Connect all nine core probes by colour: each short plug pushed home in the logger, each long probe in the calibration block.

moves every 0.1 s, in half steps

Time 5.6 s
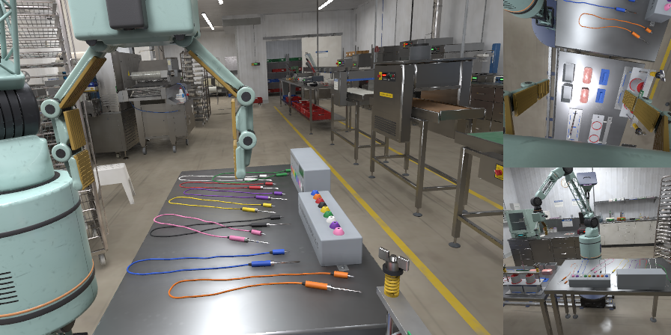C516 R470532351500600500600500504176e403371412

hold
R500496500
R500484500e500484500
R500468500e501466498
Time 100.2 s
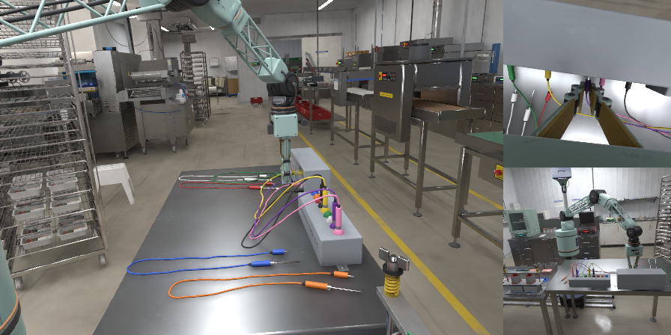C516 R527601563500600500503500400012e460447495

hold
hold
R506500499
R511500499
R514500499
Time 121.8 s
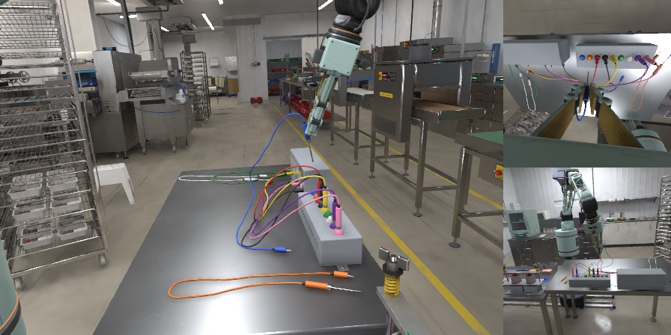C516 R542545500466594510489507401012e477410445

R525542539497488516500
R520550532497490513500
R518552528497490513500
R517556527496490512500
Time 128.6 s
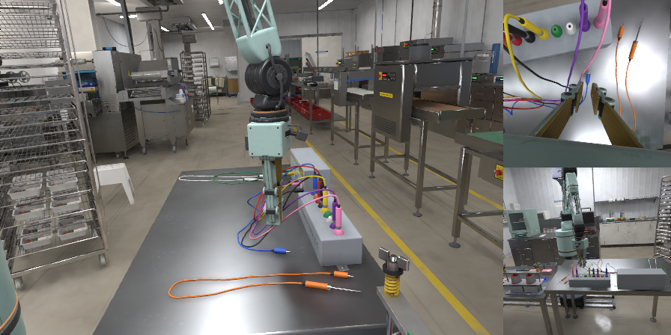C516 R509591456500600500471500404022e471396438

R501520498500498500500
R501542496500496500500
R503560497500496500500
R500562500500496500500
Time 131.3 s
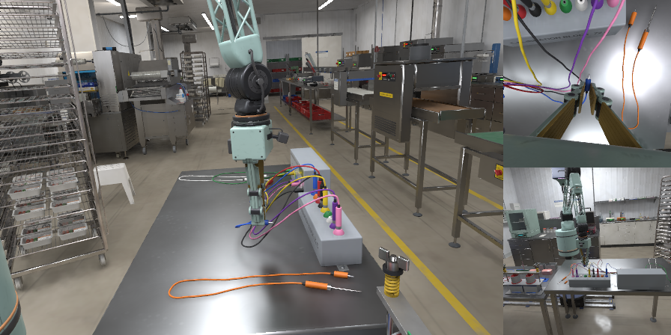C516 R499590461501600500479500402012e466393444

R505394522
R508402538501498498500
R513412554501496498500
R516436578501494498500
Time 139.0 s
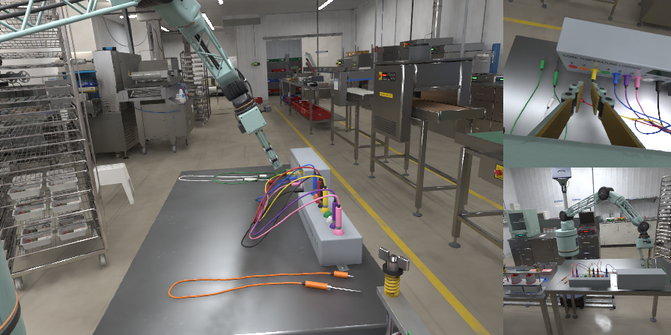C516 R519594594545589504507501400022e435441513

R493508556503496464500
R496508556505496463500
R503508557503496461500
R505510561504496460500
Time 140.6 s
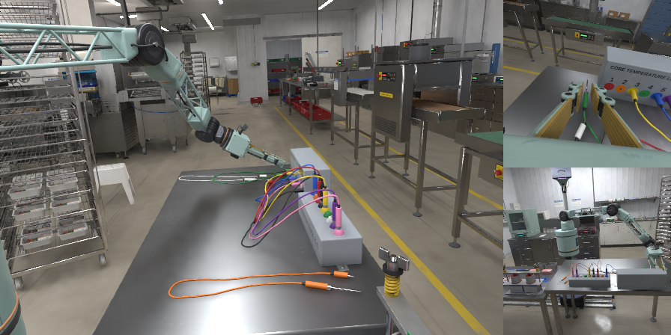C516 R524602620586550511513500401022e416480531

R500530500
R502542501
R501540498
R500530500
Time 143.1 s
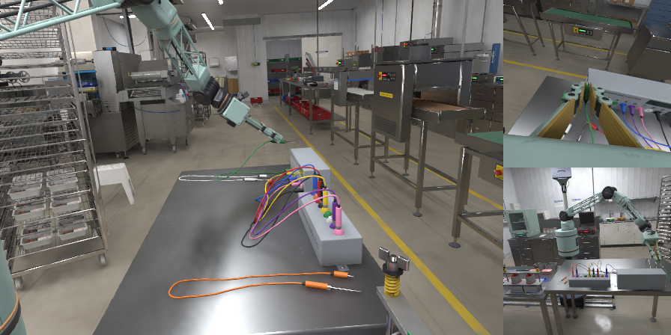C516 R521569607577562512513502401012e418439521

R478442410494504526500
R474456402496504527500
R474468396496506527500
R475476392493506528500
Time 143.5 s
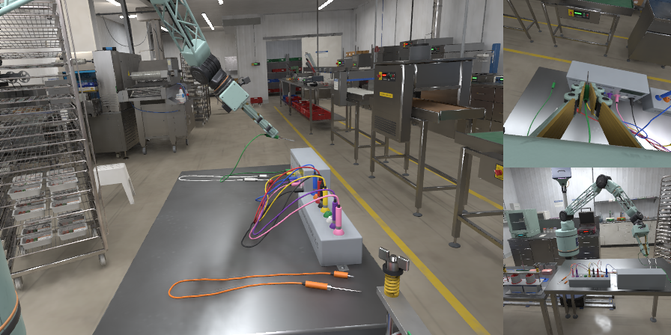C516 R515561585566575510512503401012e420414508

R473480390493504528500
R475482392494504529500
R474482389494504529500
R475484392494504529500
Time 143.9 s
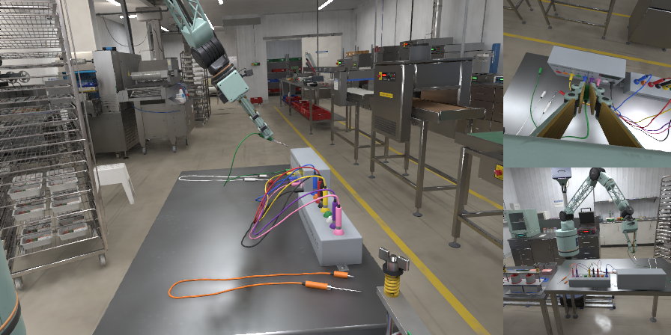C516 R510557565553584509511503401012e423396493

R476484390494504529500
R476484390493504531500
R478486391493502531500
R478486391494502529500
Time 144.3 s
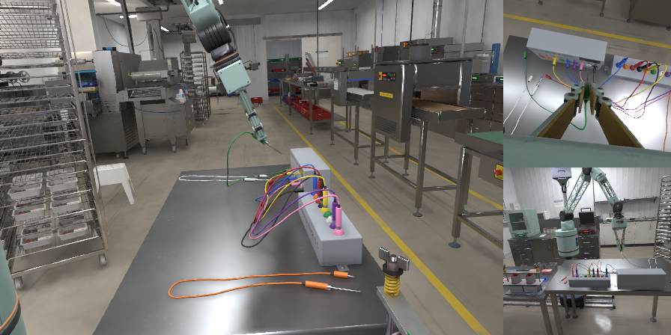C516 R504553539535594506509503400012e427384478

R479486390496502527500
R479486390494502529500
R480488391494502529500
R480490391494502529500
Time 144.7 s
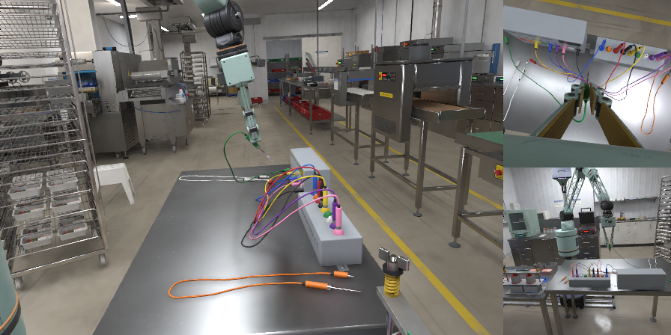C516 R499550515517598504508503400012e432375463

R479490390494502529500
R480490391494502529500
R482492392494502529500
R483492391496502527500
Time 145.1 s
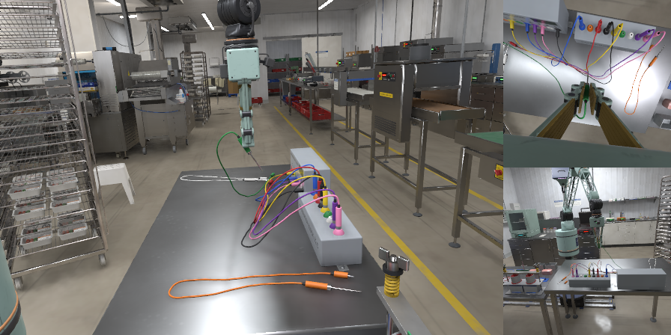C516 R494548492498600502506502400012e438370449

R489494390496502527500
R502494390496502527500
R530496403496500527500
R562498424495500525500
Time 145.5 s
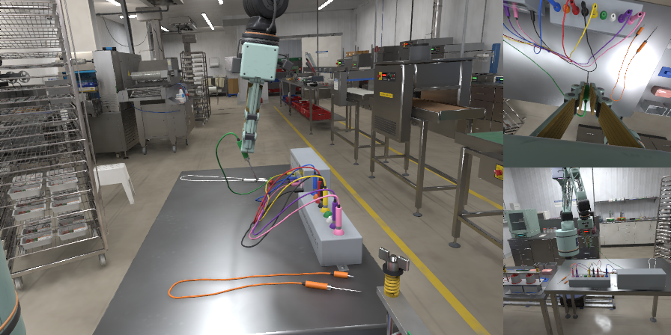C516 R497547469480598502505503400012e447370435

R590500452495500522500
R606502481494500521500
R611504500495500519500
R612506511499502517500
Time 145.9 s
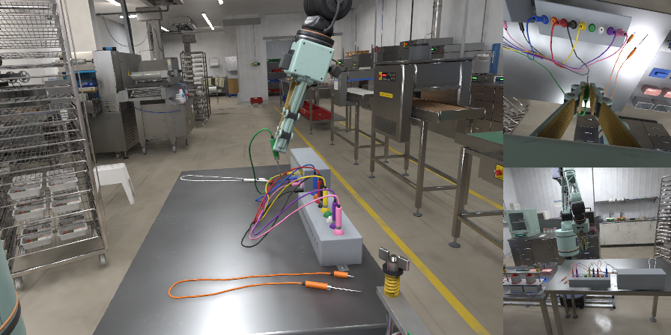C516 R519547466464593498504500400012e466387432

R611508513500502516500
R608512513500500513500
R602524514501500511500
R591540512501502508500
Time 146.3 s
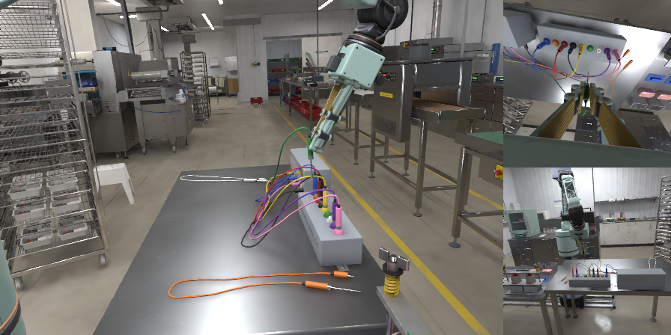C516 R541550468454589497504499400012e484411434

R575556509502502507500
R549574506502502504500
R526582503
R512564502501500498500
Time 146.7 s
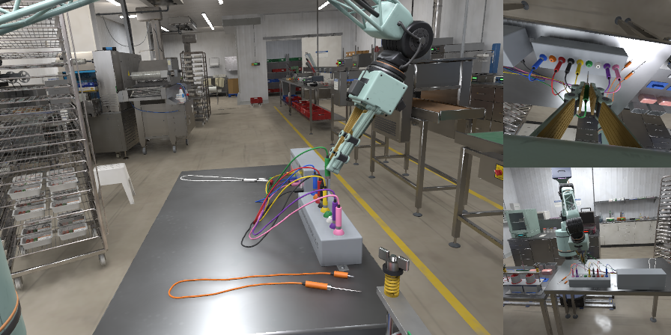C516 R550565469449586498503499400012e495435435

R504538501
R503516503
R502506501
hold
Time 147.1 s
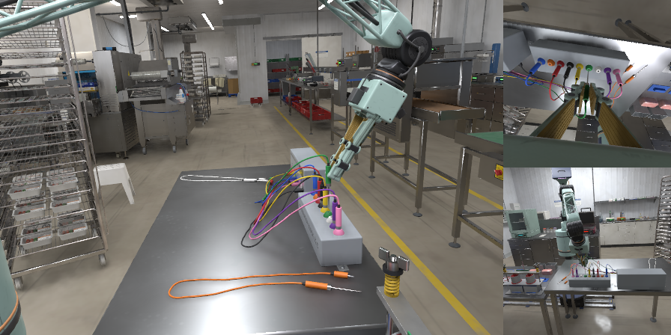C516 R551568469451587498503500400012e496438435

hold
R500508500
R498514499499500502500
R498518499
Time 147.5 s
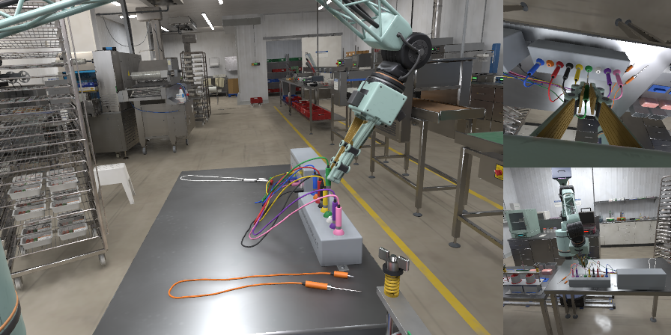C516 R551570469450587498503499400012e496439435

R500516500
hold
R500502500
hold
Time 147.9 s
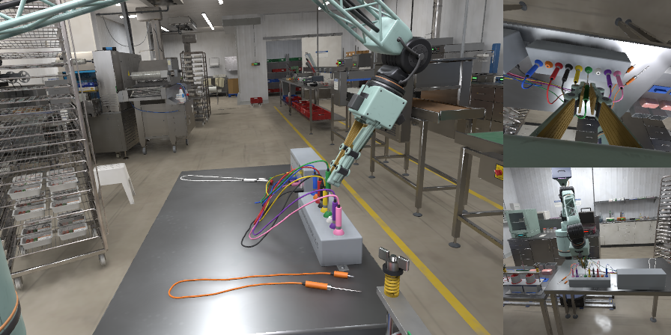C516 R551572469450587498503499400012e496441436

hold
hold
R500522500
R500544500
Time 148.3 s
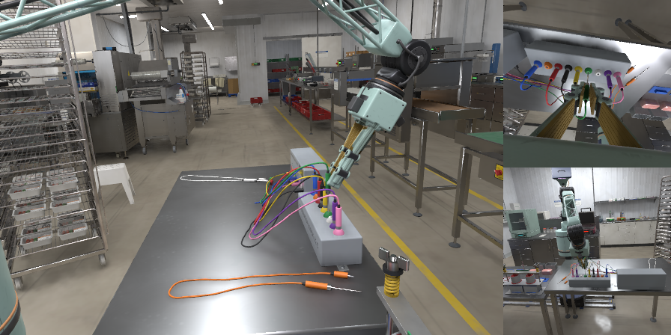C516 R551573469450587498503499400012e497441436

R502558501
R502556501
R500552500
R500550500
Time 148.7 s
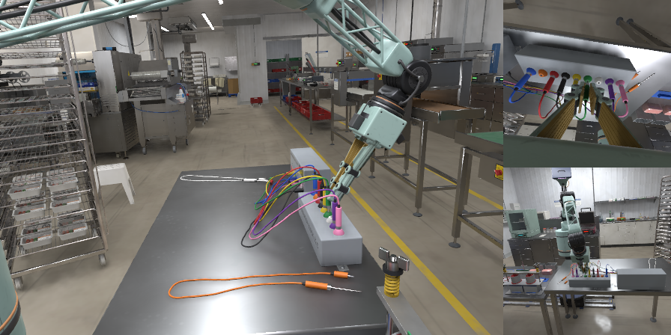C516 R551585469449586497503499400012e499450436

R500540500
R500528500
hold
hold
R500512500
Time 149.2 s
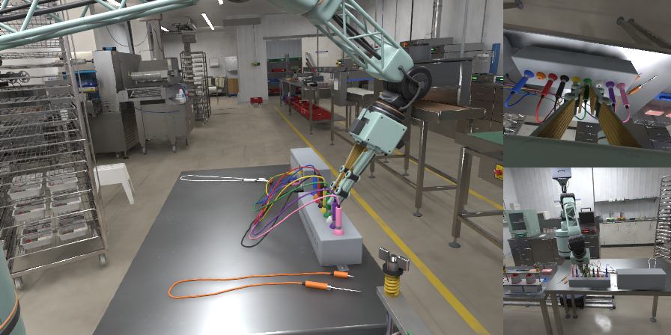C516 R551587469448586498503499400012e500453436

R500504500
R500502500
hold
R500502500
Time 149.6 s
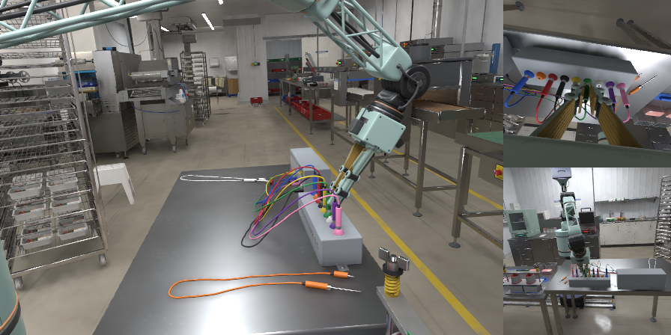C516 R551587469450586498503499400012e499451436

hold
R500502500500500500510
hold
hold
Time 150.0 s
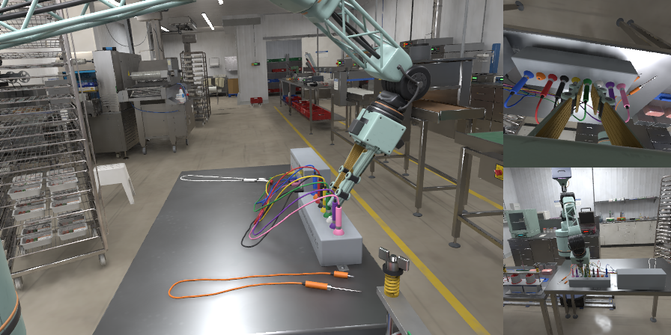C516 R551587469449586498503499400022e499452436

hold
R500494500
R503476500
R503454497501502498500
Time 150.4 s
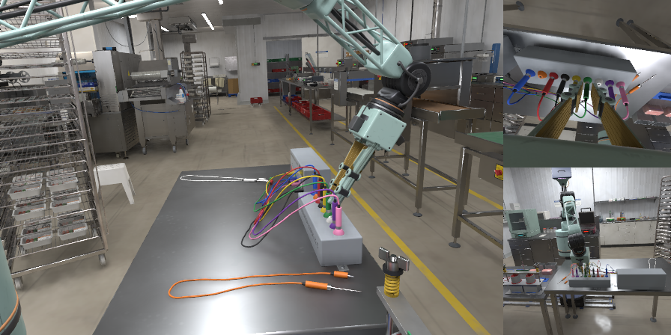C516 R551584469450587498503499400022e499450436

R500434490504506493500
R495424483506508487500
R494424482507512482500
R493440484508516478500
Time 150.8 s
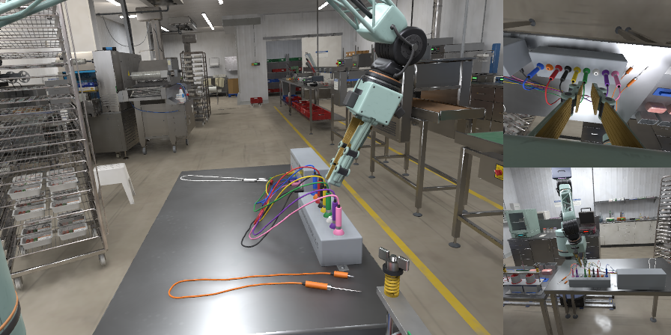C516 R550569466460592505495504400022e493428431

R491452482510518475500
R486456473510518472500
R483460463507520469500
R481472456506522471500
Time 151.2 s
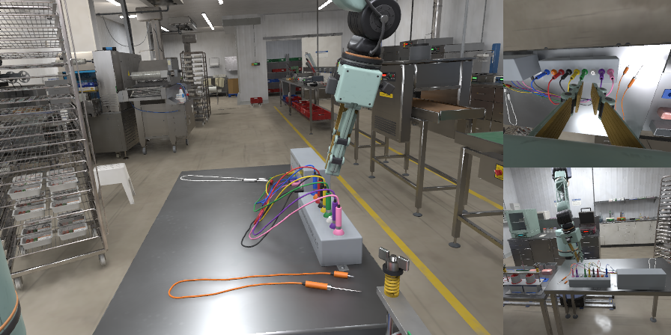C516 R547560459483597516482513402022e481401422

R480486452503524471500
R478498448500524472500
R476504450498522470500
R476512450496522471500
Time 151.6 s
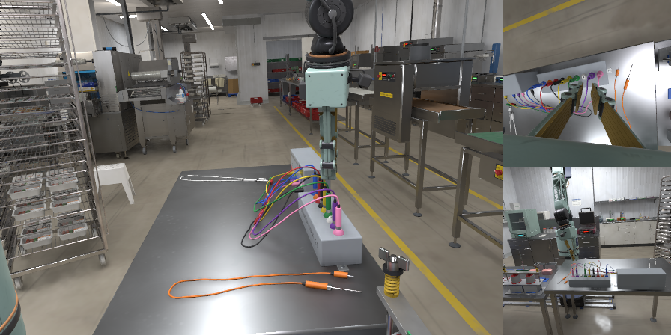C516 R542560448508598519469520407022e469383414

R476518450491522470500
R475524451490520468500
R477524458488516470500
R482526465487512474500
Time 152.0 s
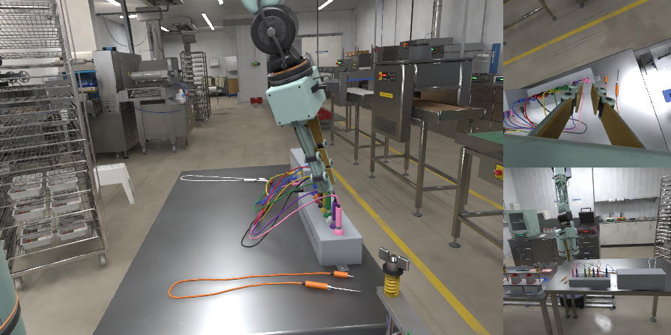C516 R538564439532594510460523411022e463377415

R482530468489510478500
R476538460488508480500
R482538462483508476500
R481544464477508471500
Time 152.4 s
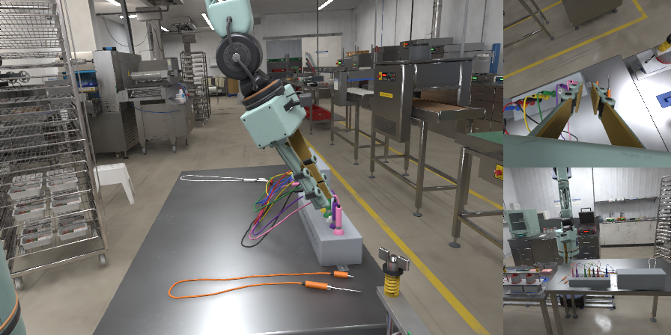C516 R533571430548588499459522411022e465381420

R483548463474508469500
R485552467474506469500
R486552473473502470500
R488552477472500472500
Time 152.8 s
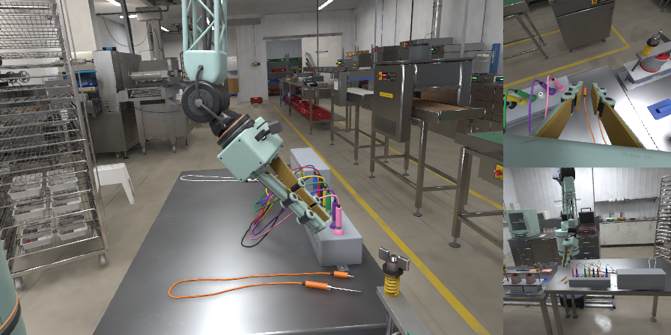C516 R529581423566574484462515409022e474398435

R490552481472498472500
R493552484473498473500
R493554487476498475500
R492560488479496478500
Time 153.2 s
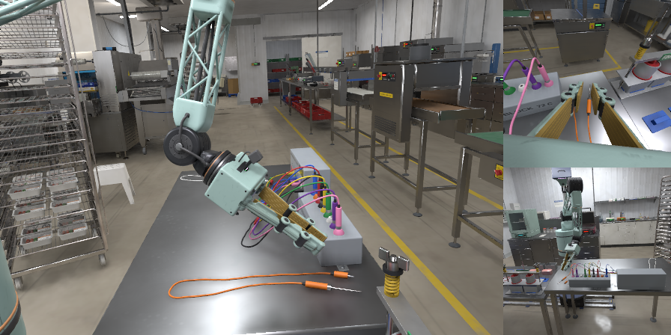C516 R527591418578558475466505406022e483424450

R493564487481496482500
R498554490487498487500
R498536496
R498518499498502499500
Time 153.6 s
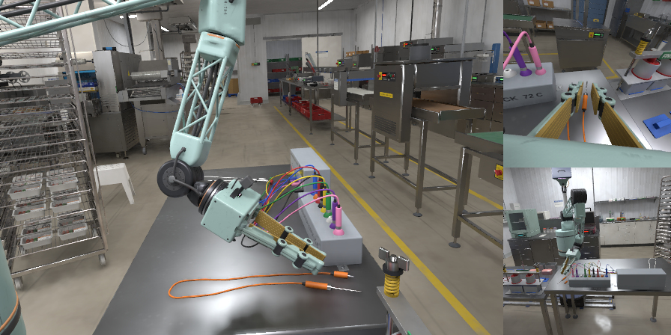C516 R526600416582550472468501405022e488446457

hold
hold
hold
R502516501
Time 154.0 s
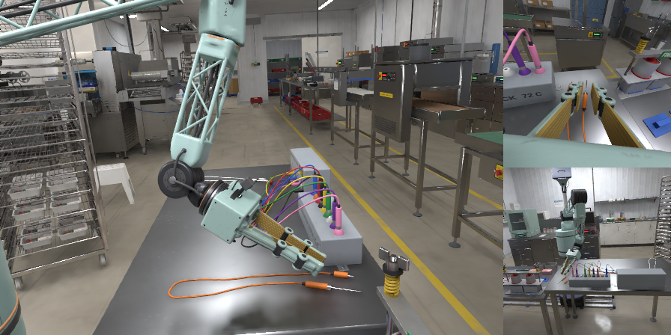C516 R526601416582550471467500406022e488446458

R502532501
R500540500
R498540499
R499530502
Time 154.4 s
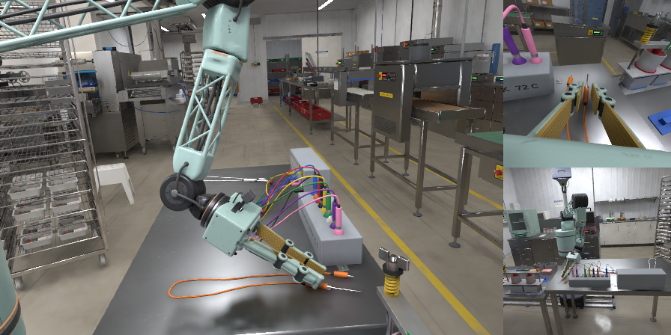C516 R526610416582550471467500406022e490455459

R500520500
hold
R500502500
hold
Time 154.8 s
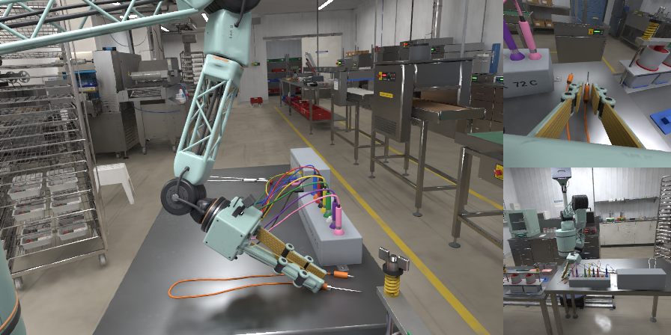C516 R526611417582550471467500406022e491457459

hold
R500500500500500500477
hold
hold
hold
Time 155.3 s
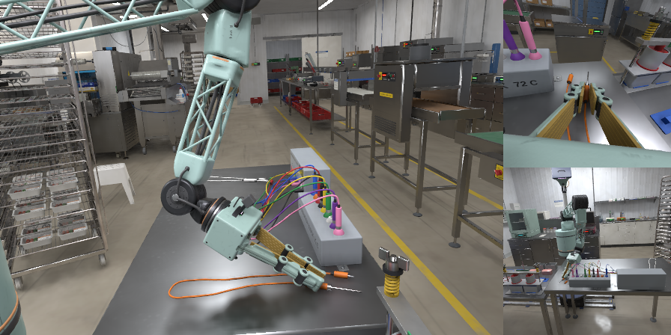C516 R526611417582550471467500406013e490457459

hold
hold
R498496499
R497476500
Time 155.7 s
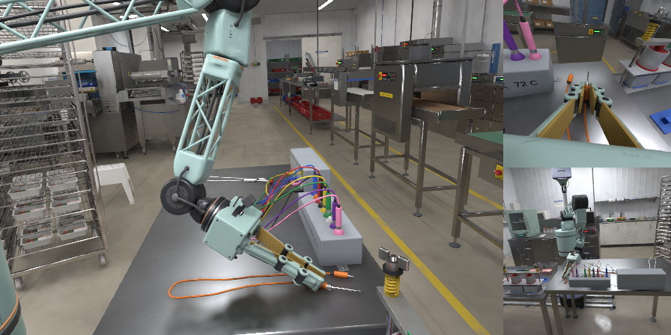C516 R526611416582550471467500406012e490457459

R496454502503500503500
R497432503508502506500
R502418501511504509500
R504414501514506511500
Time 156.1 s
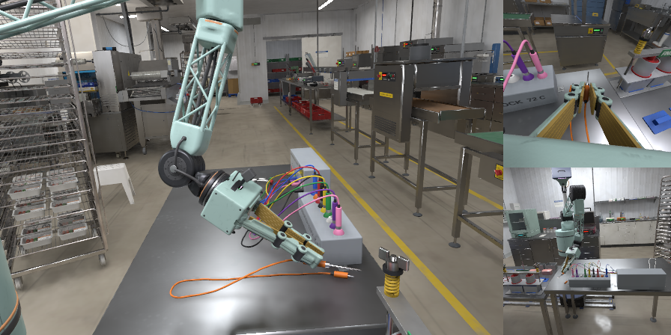C516 R526595417579555473465505406012e487439455

R506418502516508513500
R506426502517508514500
R506426502519508515500
R507426504520506514500
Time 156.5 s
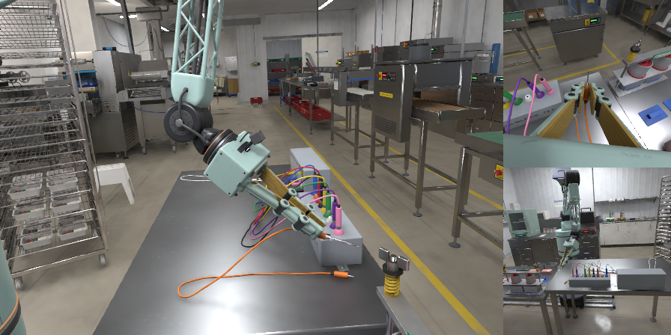C516 R527579417572565476459513410012e478409444

R507426504521506515500
R508424509521504515500
R508424519522502518500
R507424529523500519500
